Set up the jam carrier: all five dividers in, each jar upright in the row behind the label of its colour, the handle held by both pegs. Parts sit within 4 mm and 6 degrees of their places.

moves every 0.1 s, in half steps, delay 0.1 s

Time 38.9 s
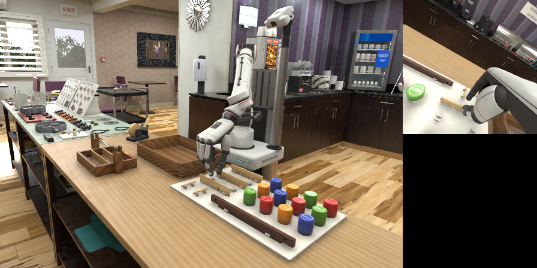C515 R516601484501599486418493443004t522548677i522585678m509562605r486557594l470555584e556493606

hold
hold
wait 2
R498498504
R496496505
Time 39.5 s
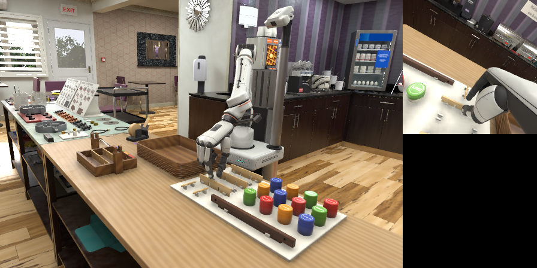C515 R515602484502599486419493442004t522548677i522585678m509562605r486557594l470555584e556493606

hold
hold
hold
R499512503
R499526503
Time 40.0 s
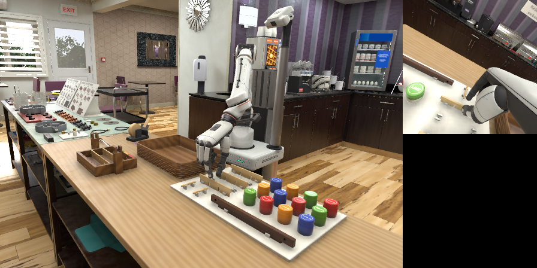C515 R515602484502599486419493442004t522548677i522585678m509562605r486557594l470555584e556493606

R499532503
R501528502t500501500i500499500
R502518503t500505499i501496499m500500499r500500499l500500499
R500510504t500503500i500498500m500500501r501500500l500500501
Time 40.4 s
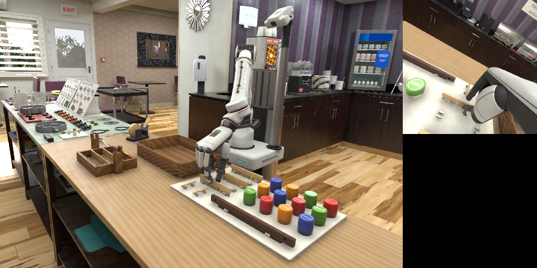C515 R515609484502599486419493442004t522548677i522585678m509562605r486557594l470555584e555494603

R499506503t499505500i500496500
R499504503m500500501
Rt500505500i501495500r499500500
R499498503t500505500i500495500
